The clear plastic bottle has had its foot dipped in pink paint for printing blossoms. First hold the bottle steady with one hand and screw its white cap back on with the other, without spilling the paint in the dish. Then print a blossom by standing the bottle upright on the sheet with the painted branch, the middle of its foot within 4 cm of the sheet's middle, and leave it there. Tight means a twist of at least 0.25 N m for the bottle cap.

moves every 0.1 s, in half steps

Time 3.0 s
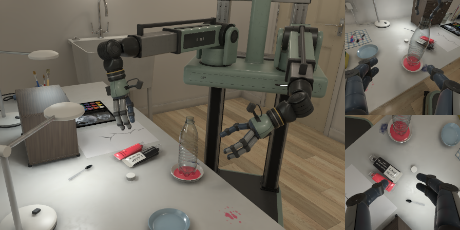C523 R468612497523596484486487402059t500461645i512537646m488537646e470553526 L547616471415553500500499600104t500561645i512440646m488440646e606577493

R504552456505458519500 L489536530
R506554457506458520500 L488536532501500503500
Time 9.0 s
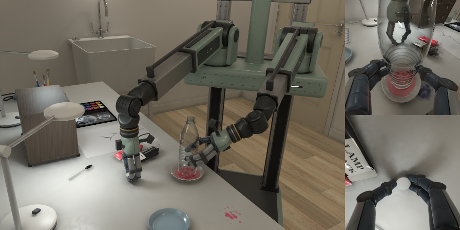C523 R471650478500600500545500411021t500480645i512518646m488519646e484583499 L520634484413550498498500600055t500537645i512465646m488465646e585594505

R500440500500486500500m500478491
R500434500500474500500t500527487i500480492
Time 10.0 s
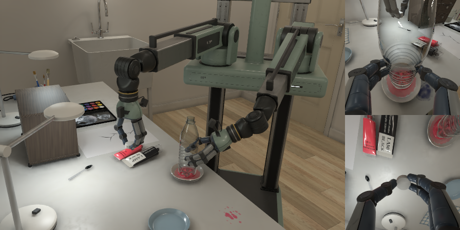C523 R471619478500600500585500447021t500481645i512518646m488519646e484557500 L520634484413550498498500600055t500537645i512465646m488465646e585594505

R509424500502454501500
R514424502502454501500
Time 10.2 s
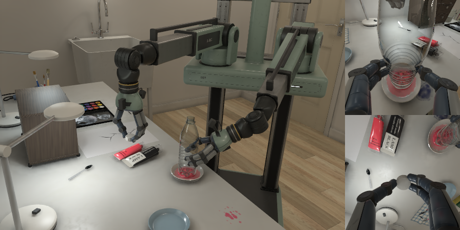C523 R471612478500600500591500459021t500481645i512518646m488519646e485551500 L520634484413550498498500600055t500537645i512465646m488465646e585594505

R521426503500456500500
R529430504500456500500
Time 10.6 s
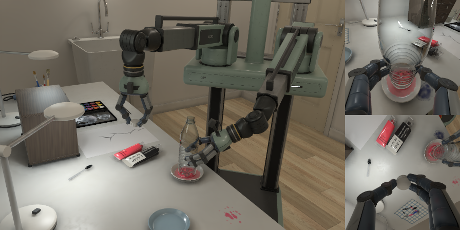C523 R476600479500600500599500486021t500481645i512518646m488519646e489541500 L520634484413550498498500600055t500537645i512465646m488465646e585594505

R554448506500456500500
R560454507500456500500
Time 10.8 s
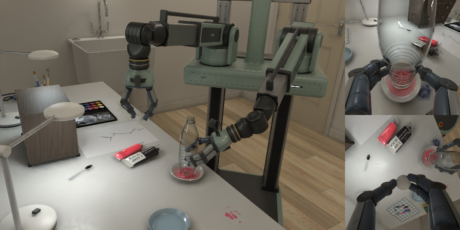C523 R480595479500600500600500499021t500481645i512518646m488519646e493537501 L520634484413550498498500600055t500537645i512465646m488465646e585594505

R566464509500456500500
R568472510500456500500
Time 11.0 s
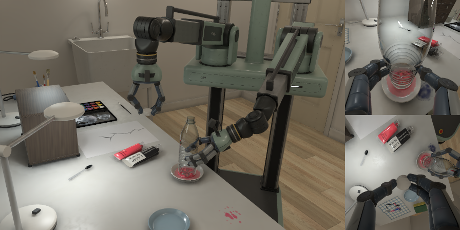C523 R486591480499600500599501513021t500481645i512518646m488519646e498534502 L520634484413550498498500600055t500537645i512465646m488465646e585594505

R572480510500456500500
R573486508500456500500
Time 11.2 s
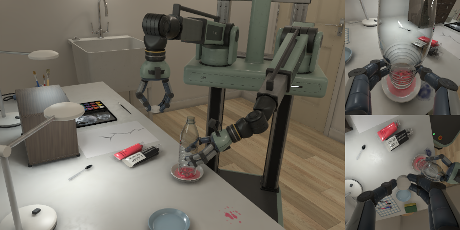C523 R492590481499600499596501527021t500481645i512518646m488519646e503533504 L520634484413550498498500600055t500537645i512465646m488465646e585594505

R575492509500456500500
R575498509501454498500
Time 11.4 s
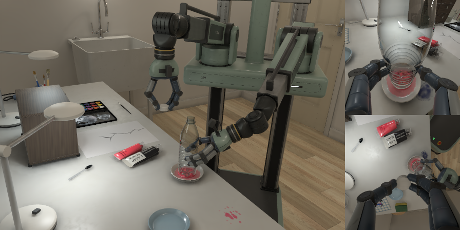C523 R499589482499600499592501539021t500481645i512518646m488519646e509532505 L520634484413550498498500600055t500537645i512465646m488465646e585594505

R575500509501454498500
R575502509501458498500
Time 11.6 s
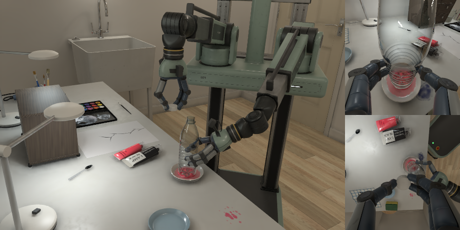C523 R505589482500600499585500552021t500481645i512518646m488519646e514532506 L520634484413550498498500600055t500537645i512465646m488465646e585594505

R572508510500468500500
R566514509500482500500
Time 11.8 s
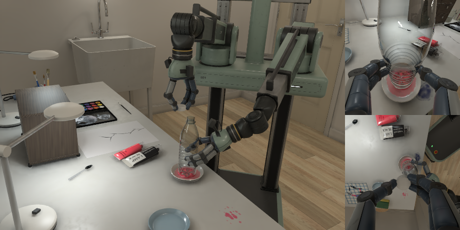C523 R512589483500600499579500562021t500481645i512518646m488519646e520533507 L520634484413550498498500600055t500537645i512465646m488465646e585594505

R548520506500492500500
R527522503
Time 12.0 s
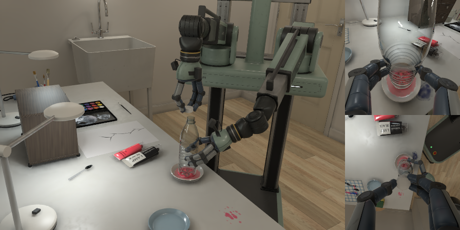C523 R517591484500600499577501564021t500481645i512518646m488519646e524534508 L520634484413550498498500600055t500537645i512465646m488465646e585594505

R510516502
R504510502
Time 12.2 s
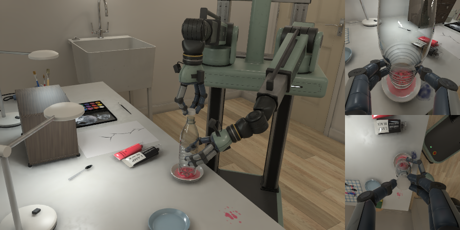C523 R518593484500600500577501564021t500481645i512518646m488519646e525536508 L520634484413550498498500600055t500537645i512465646m488465646e585594505

hold
hold
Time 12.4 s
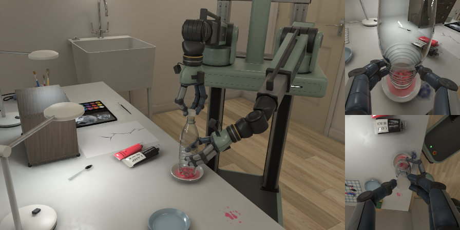C523 R518594484500600499577500564021t500481645i512518646m488519646e525537508 L520634484413550498498500600055t500537645i512465646m488465646e585594505

hold
hold
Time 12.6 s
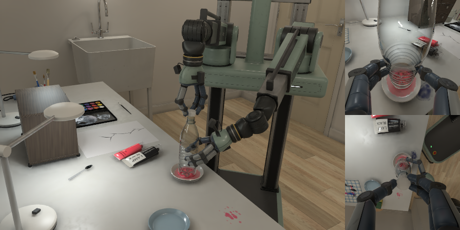C523 R518594484500600499577500564021t500481645i512518646m488519646e525537508 L520634484413550498498500600055t500537645i512465646m488465646e585594505

R500502500
R502508501500498500500
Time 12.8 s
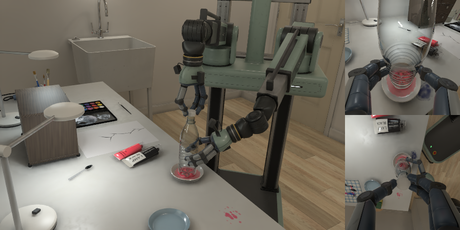C523 R518594484500600499577500564021t500481645i512518646m488519646e525537508 L520634484413550498498500600055t500537645i512465646m488465646e585594505

R502512501
R502512501
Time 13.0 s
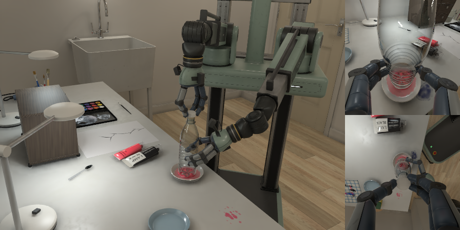C523 R518595484500600499576500565021t500481645i512518646m488519646e525538508 L520634484413550498498500600055t500537645i512465646m488465646e585594505

R500512500
R500512500
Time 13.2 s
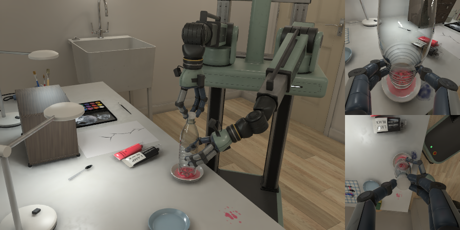C523 R519596484500600500576500565021t500481645i512518646m488519646e525539508 L520634484413550498498500600055t500537645i512465646m488465646e585594505

R500510500
R500508500
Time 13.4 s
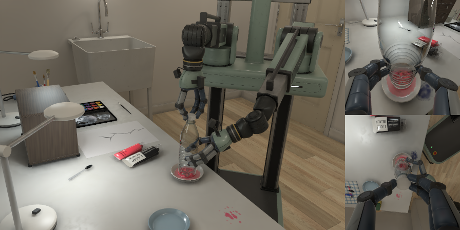C523 R518598484500600500576500565021t500481645i512518646m488519646e525540508 L520634484413550498498500600055t500537645i512465646m488465646e585594505

R500506500
R500506500
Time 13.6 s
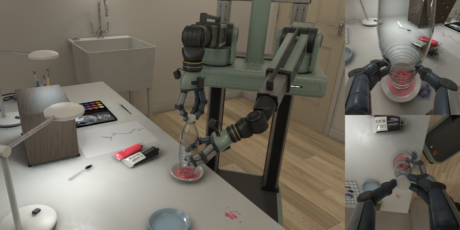C523 R518598484500600499576500565021t500481645i512518646m488519646e525540508 L520634484413550498498500600055t500537645i512465646m488465646e585594505

R500508500
R500498500
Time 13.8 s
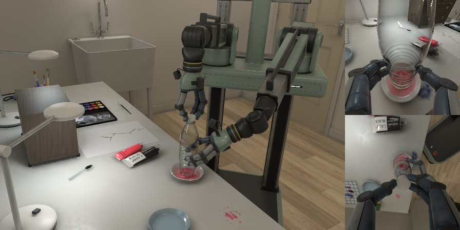C523 R518598484500600499576500565021t500481645i512518646m488519646e525540508 L520634484413550498498500600055t500537645i512465646m488465646e585594505

hold
hold
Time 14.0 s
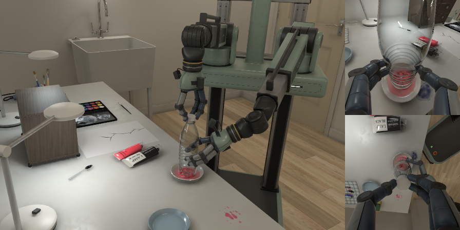C523 R518598484500600500576500565021t500481645i512518646m488519646e525540508 L520634484413550498498500600055t500537645i512465646m488465646e585594505

hold
hold
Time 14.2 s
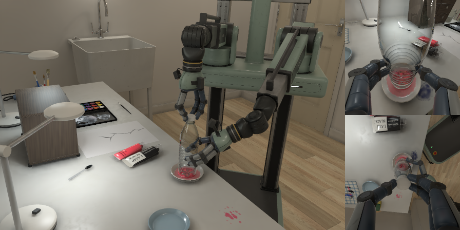C523 R518598484500600500576500565021t500481645i512518646m488519646e525540508 L520634484413550498498500600055t500537645i512465646m488465646e585594505

hold
R500500500500510500500
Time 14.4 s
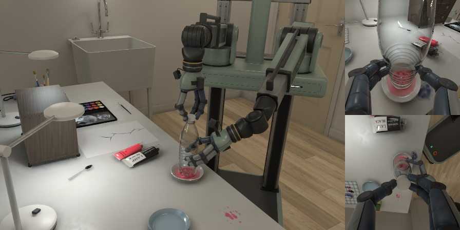C523 R518598484500600500576500565021t500481645i512518646m488519646e525540508 L520634484413550498498500600055t500537645i512465646m488465646e585594505

R500500500500536500500
R500502500500568500500
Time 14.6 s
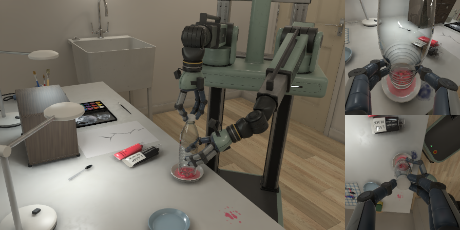C523 R518598484500600500581500559021t500481645i512518646m488519646e525540508 L520634484413550498498500600055t500537645i512465646m488465646e585594505

R501504503500596500500
R501504503500614500500
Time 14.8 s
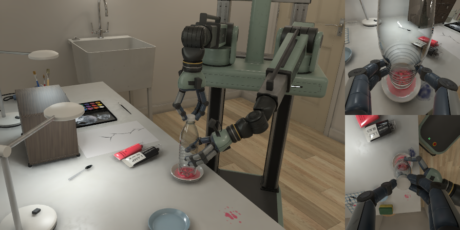C523 R518598484500600500593500536021t500481645i512518646m488519646e525540508 L520634484413550498498500600055t500537645i512465646m488465646e585594505

R501504503500624500500
R499504502500628500500
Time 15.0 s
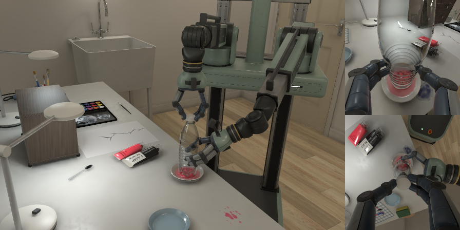C523 R518598484500600500600500499021t500481645i512518646m488519646e525540508 L520634484413550498498500600055t500537645i512465646m488465646e585594505

R501502503500628500500
R502502501500628500500
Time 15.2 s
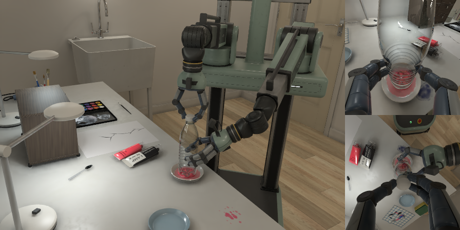C523 R518598485500600500592500461021t500481645i512518646m488519646e525540509 L520634484413550498498500600055t500537645i512465646m488465646e585594505

R502504501500628500500
R502504501500628500500
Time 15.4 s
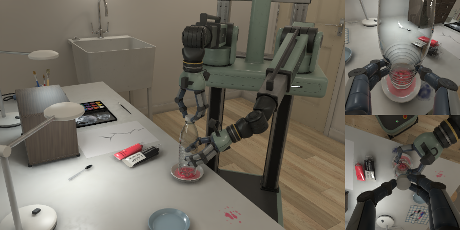C523 R519599485500600500570500429021t500481645i512518646m488519646e525540509 L520634484413550498498500600055t500537645i512465646m488465646e585594505

R502504501500628500500
R502502501501628498500
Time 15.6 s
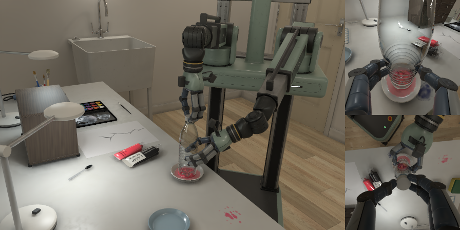C523 R519599485500600500538500407021t500481645i512518646m488519646e526541509 L520634484413550498498500600055t500537645i512465646m488465646e585594505

R504502502501628498500
R502502501500628500500
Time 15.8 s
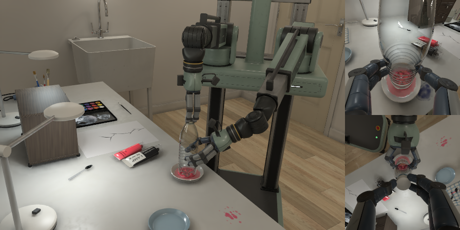C523 R519599485500600500500500400021t500481645i512518646m488519646e525541509 L520634484413550498498500600055t500537645i512465646m488465646e585594505

R503502499500626500500
R503502499500626500500
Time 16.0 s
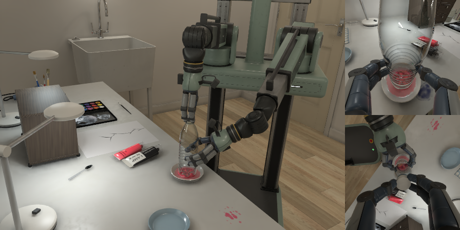C523 R519599485500600499462499408021t500481645i512518646m488519646e526541509 L520634484413550498498500600055t500537645i512465646m488465646e585594505

R503502499500628500500
R503502499501628498500
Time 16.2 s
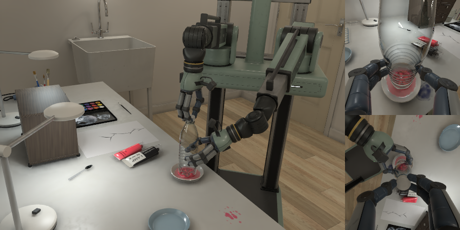C523 R519599485500600499430499429021t500481645i512518646m488519646e526541509 L520634484413550498498500600055t500537645i512465646m488465646e585594505

R503502499501628498500
R503502499501628498500
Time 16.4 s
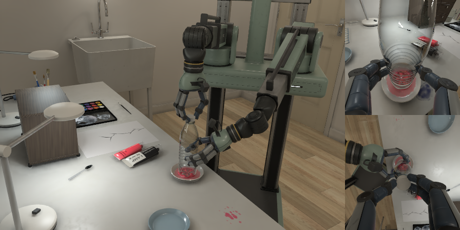C523 R519599484500600499408500461021t500481645i512518646m488519646e526541509 L520634484413550498498500600055t500537645i512465646m488465646e585594505

R501500498500628500500
R501500498500626500500
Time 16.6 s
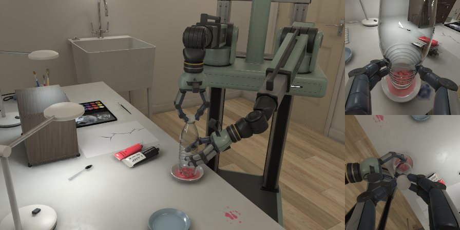C523 R519599484500600500400500499021t500481645i512518646m488519646e526541508 L520634484413550498498500600055t500537645i512465646m488465646e585594505

R501500498500622500500
R501500498501608498500
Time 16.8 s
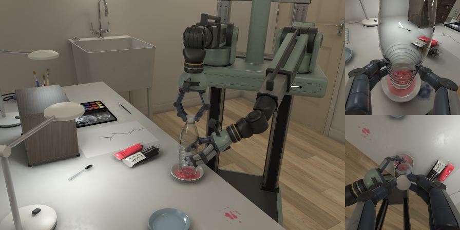C523 R519599484500600500407500537021t500481645i512518646m488519646e526541508 L520634484413550498498500600055t500537645i512465646m488465646e585594505

R500500500501590498500
R500500500500576500500
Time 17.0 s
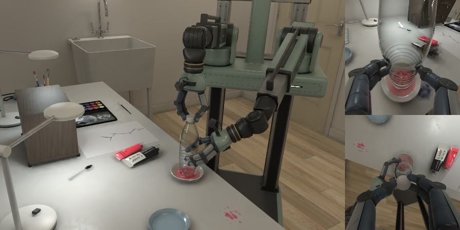C523 R519599484500600500422500562021t500481645i512517646m488519646e526541508 L520634484413550498498500600055t500537645i512465646m488465646e585594505

R500500500500564500500
R500500500500548500500
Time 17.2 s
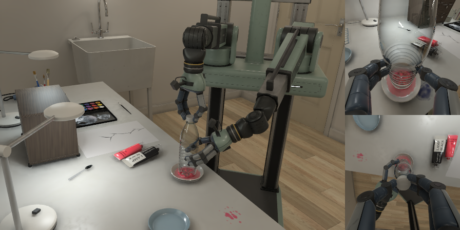C523 R519599484500600500436500577020t500481645i512517646m488520646e526541508 L520634484413550498498500600054t500537645i512465646m488465646e585594505

R500498500500488500500i500482493m500477490 L500498500500500500500
hold
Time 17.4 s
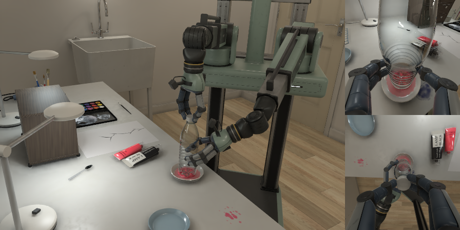C523 R519599484500600500440500580020t500481645i512517646m488520646e526541508 L520634484413550499499501600054t500537645i512465646m488465646e585594505

hold
hold
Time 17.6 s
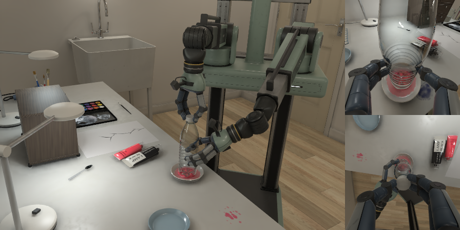C523 R519599484500600500432500573020t500481645i512517646m488519646e526541508 L520634484413550499499501600054t500537645i512465646m488465646e585594505

hold
Rt500518493i500488496m500485495
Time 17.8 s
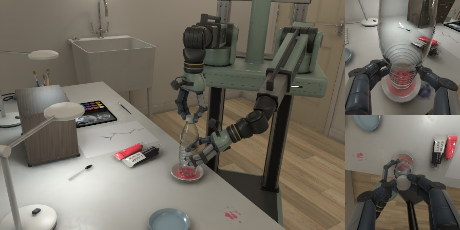C523 R519599484500600500432500573020t500481645i512517646m488519646e526541508 L520634484413550499499501600054t500537645i512465646m488465646e585594505

R500496500t500504499i500497499m500496499
Rt500498500i500501500m500501500
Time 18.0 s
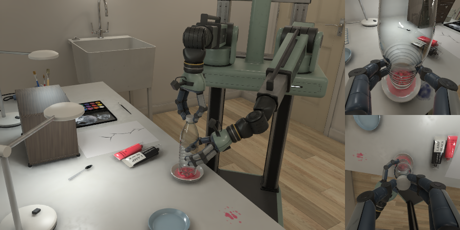C523 R519599484500600500432500573022t500480645i512518646m488520646e526541508 L520634484413550499499501600054t500537645i512465646m488465646e585594505

R502492501t500497500i500503500m500503500
R502480501t500494500i500508500m500506500
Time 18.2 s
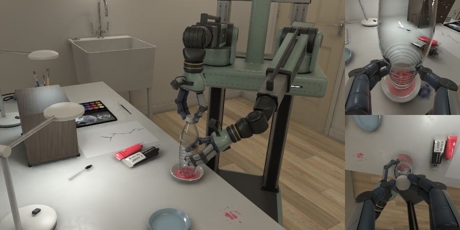C523 R519598484500600500432500573026t500478645i512519646m488521647e526540508 L520634484413550499499500600054t500537645i512465646m488465646e585594505

R500462500t500480500i500522500m500520500
R498436499495500502500t500469500i500532500m500530500 L498498504
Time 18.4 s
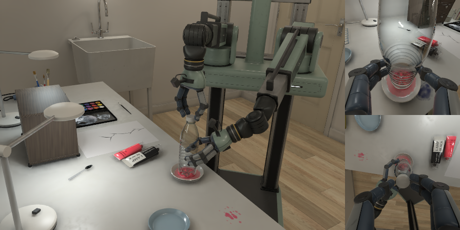C523 R519596484500600500432500573038t500472646i512526646m488527647e526538508 L520634484413550498498500600054t500537645i512465646m488465646e585594505

R493416501489500506500t500469500i500533500m500531500 L495496507
R484408502478500510500i500522499 L492496509
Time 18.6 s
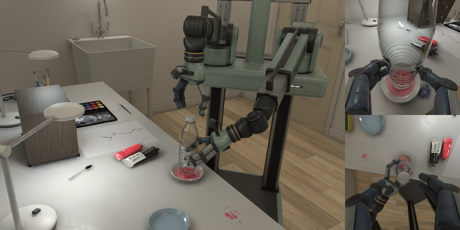C523 R519589484498600497432501573080t500450646i512547647m488548647e526533509 L519634485413550498498500600054t500537645i512465646m488465646e585594505

R474408500469500515500i500511499 L489494510
R462414497464500517500 L489494510
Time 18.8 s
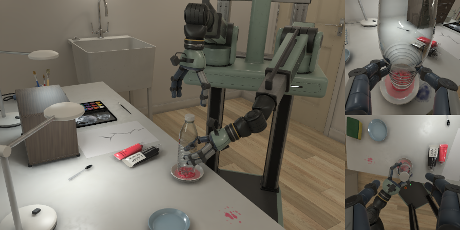C523 R517581484494599489432505573098t500442646i512557646m488557647e527526514 L519634486413550498498500600054t500537645i512465646m488465646e584594506

R451420496463500519500i500501500 L490492509
R445422496462500518500 L493482506
